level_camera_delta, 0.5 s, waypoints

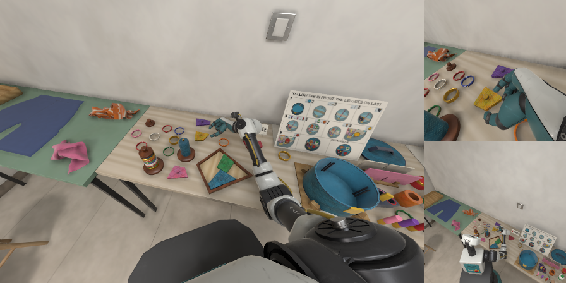R 5 545 539, -79 60 -14, -17 0 99, 28, tips 15 17 124, 15 77 125, 6 43 74, -10 40 66, -21 39 60. Base. Head -18 47. Camera 621, 1 76 65, 100 -1 0

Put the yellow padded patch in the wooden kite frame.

R486510534501502499501t500500500i500500500m500500500r500500500l501500500 B500500500 E500500
